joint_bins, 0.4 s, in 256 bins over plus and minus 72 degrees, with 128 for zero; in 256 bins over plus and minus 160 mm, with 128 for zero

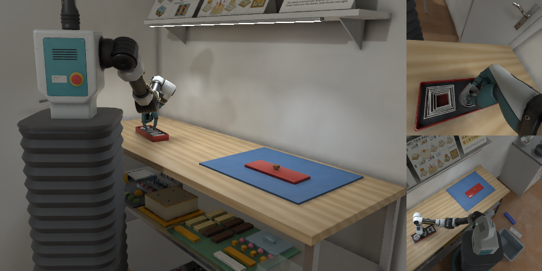R joints 44 10 62 41 -108 -74, 534 -226 49, -15 -7 -99, 12 99 -9, 12, tips 16 28 125, 15 65 125, 7 44 66, -10 42 59, -21 41 53. Torso joints 403. Base. Camera -1418 -404 500, 97 -5 -25, -5 -100 1

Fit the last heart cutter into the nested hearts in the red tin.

134 131 113 137 131 126 0 128 128 128 128 128 128 128 128 128 128 128 128 128 128 128 128 128 128 128
